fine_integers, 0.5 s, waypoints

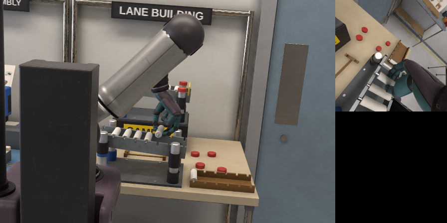R 427 -202 1015, 2 32 -95, -6 -94 -32, 17, tips 15 29 124, 24 62 125, 6 61 126, -10 41 57, -22 42 51. Camera -931 -210 1408, 97 -1 -23, 1 -100 7
42688,-20231,101512,-28124,921,-166,1730,1503,2880,12433,2367,6152,12500,635,6068,12566,-972,4148,5651,-2171,4155,5110

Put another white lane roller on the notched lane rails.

42795,-20005,100135,-28064,850,-164,241,1415,4080,12133,2245,5669,12337,643,5446,12346,-975,4297,5586,-2138,4159,5098
